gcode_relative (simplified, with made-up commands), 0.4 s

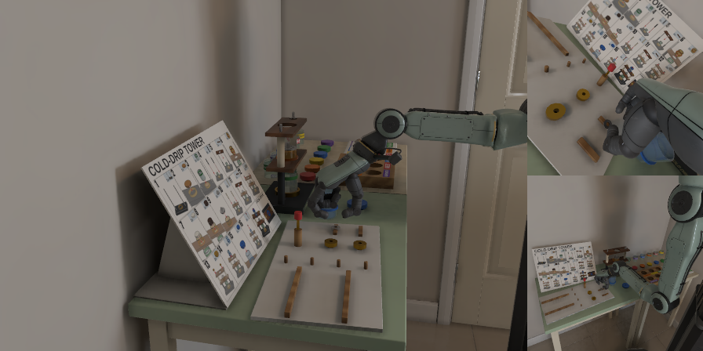R 481 -175 40, 1 -2 -100, 96 -28 2, 17, tips 22 31 129, 23 82 131, 8 52 89, -13 49 79. Base. Camera 1053 879 529, -33 -89 -30, -94 35 -1

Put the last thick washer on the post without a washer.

G91 G1 X0.0 Y0.3 Z-15.1 A0.5 B-0.2 C0.0 S16.8
